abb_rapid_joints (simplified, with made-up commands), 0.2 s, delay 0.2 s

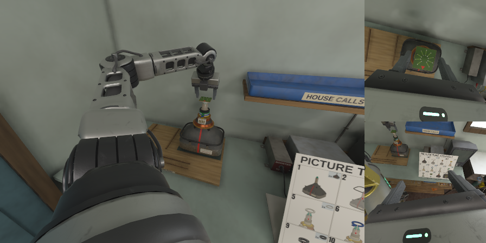R joints 39 113 35 123 -28 73 -7, 211 -179 590, 57 61 -55, 81 -52 26, 110. L joints -10 102 16 86 -99 77 47, 432 607 317, 32 34 -89, 73 -68 0, 69. Torso joints 431. Base. Head 66 31. Camera 77 83 548, 35 78 -51, 91 -41 0
T_ROB_R: MoveAbsJ [38.9,113.1,35.4,122.8,-28.2,72.6,-7.1], v10, fine, tool0;
T_ROB_R: g_MoveTo 110.0;
T_ROB_L: MoveAbsJ [-10.0,101.9,15.8,85.9,-98.7,77.0,47.4], v10, fine, tool0;
T_ROB_L: g_MoveTo 68.7;
Set_torso [431.0];
Set_base [0.0,0.0,0.0];
Set_head [66.1,30.9];

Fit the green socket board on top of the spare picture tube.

T_ROB_L: MoveAbsJ [3.8,99.6,14.8,92.6,-100.4,90.0,48.8], v300, fine, tool0;
Set_base [-0.1,0.0,0.0];
